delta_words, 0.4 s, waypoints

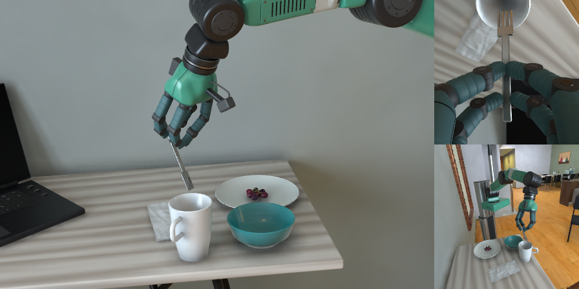R -87 344 999, -33 91 27, -65 -1 -76, 0, tips 18 -7 146, 18 6 146, -18 10 147, -18 -12 147. Camera 1334, -1 34 94, 100 4 0

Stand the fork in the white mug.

R left 6 down 37 away 8 tipnear 1 tipright 2 open 1t500502499i500497498m500494498r500506498
